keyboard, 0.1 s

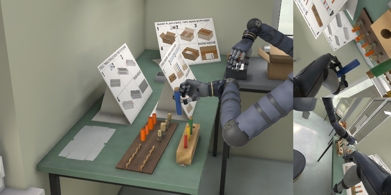R 443 595 1801, -12 98 -16, -58 -21 -79, 96, tips 15 -12 123, 21 106 124, 4 106 125, -13 107 122, -28 104 102. L 118 630 1491, -83 18 -53, 54 0 -84, 8, tips 18 -30 106, 18 -62 108, 7 -44 64, -10 -41 58, -21 -41 52. Base. Camera 1618, 0 38 92, 100 0 0

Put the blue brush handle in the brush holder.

L> d8 r4 w4 k1 e5 j2 x8
